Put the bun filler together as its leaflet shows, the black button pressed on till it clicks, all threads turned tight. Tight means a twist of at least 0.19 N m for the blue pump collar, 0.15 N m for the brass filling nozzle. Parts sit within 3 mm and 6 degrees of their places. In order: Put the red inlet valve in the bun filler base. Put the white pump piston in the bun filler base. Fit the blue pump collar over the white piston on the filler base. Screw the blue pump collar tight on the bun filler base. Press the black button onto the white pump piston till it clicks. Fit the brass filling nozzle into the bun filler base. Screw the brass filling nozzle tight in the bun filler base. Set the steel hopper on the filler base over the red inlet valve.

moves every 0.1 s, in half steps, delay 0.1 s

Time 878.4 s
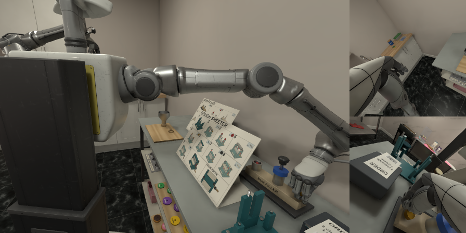C517 R618600360500600499405500469000t518547634i526556636m507554634r489544570e571503381 L365487531500600500492500400104t509510633i525388635m507387635r489387631e291477469

R501498496500544500500t500502499r500500497e499530487 Le503500503
R503496495500526500500r500500497
Rt501503499i500497499
Rr501498498
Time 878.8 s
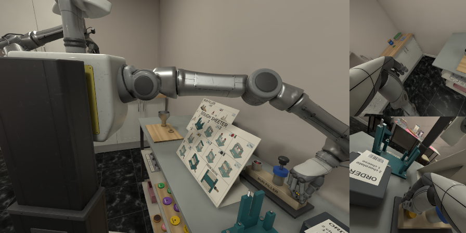C517 R617601360501600499400501498000t518546634i526556636m506555635r488547568e571508379 L364487531500600500492500400104t509510633i525388635m507387635r489387631e291477469

Rr501498499
R498500498500500500500
hold
hold
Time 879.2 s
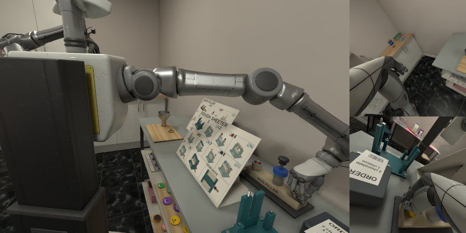C517 R617601360502600498400502498000t518546634i527556636m507555635r489548568e571506380 L365487531500600500492500400104t509510633i525388635m507387635r489387631e291477469

R501498496r500498499
R498498498500500500500
hold
hold
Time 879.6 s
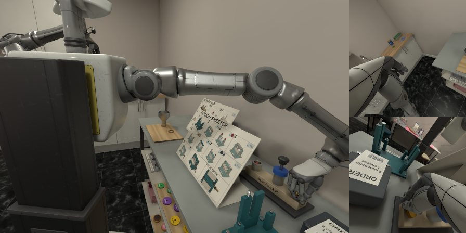C517 R617601360502600498400502498000t518546634i527556636m507555635r488547567e571506380 L365487531500600500492500400104t509510633i525388635m507387635r489387631e291477469

R500498498r501498499
R498498498500500500500
hold
Rr500498499
